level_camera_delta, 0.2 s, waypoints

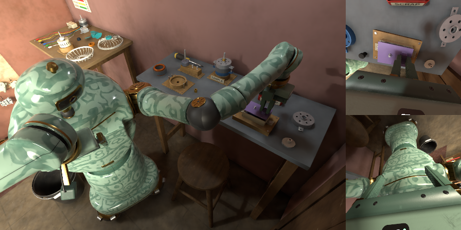R -280 408 266, -26 86 45, -87 0 -49, 110. L 293 530 495, 0 100 0, 75 -1 -67, 13. Base. Camera 610, -7 73 68, 100 10 0

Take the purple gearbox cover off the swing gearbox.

R499500500 L500480501500500500487 B500500500
